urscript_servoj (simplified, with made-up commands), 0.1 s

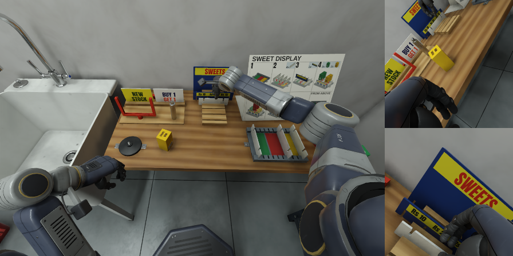R joints 34 75 -88 64 42 -51 51, 705 -227 92, 15 -1 -99, 98 -13 15, 13, tips 15 33 125, 24 60 125, 6 61 126, -10 40 66, -21 40 59. L joints 29 2 -6 133 36 -112 -43, 332 200 101, 1 0 -100, -77 64 0, 14, tips 15 -32 124, 24 -61 126, 7 -60 125, -10 -40 66, -22 -40 59. Torso joints 540. Base. Camera 108 -12 615, 61 -10 -78, -16 -99 0
right: servoj([0.5966, 1.3057, -1.5318, 1.1087, 0.7325, -0.8894, 0.8819])
right: rq_move(221)
right: set_thumb([0.015, 0.033, 0.125])
right: set_index([0.024, 0.060, 0.125])
right: set_middle([0.006, 0.061, 0.126])
right: set_ring([-0.010, 0.040, 0.066])
right: set_little([-0.021, 0.040, 0.059])
left: servoj([0.5131, 0.0386, -0.1025, 2.3294, 0.6288, -1.9563, -0.7452])
left: rq_move(219)
left: set_thumb([0.015, -0.032, 0.124])
left: set_index([0.024, -0.061, 0.126])
left: set_middle([0.007, -0.060, 0.125])
left: set_ring([-0.010, -0.040, 0.066])
left: set_little([-0.022, -0.040, 0.059])
set_torso([0.540])
set_base([0.000, 0.000, 0.0000])

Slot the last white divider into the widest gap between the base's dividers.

right: servoj([0.5380, 1.2917, -1.5296, 1.0505, 0.6738, -0.9055, 0.9556])
right: set_thumb([0.015, 0.034, 0.124])
right: set_little([-0.022, 0.039, 0.058])
left: servoj([0.5136, 0.0375, -0.1020, 2.3305, 0.6297, -1.9566, -0.7454])
left: set_ring([-0.010, -0.040, 0.065])
left: set_little([-0.021, -0.040, 0.059])
set_base([0.000, 0.000, 0.0001])
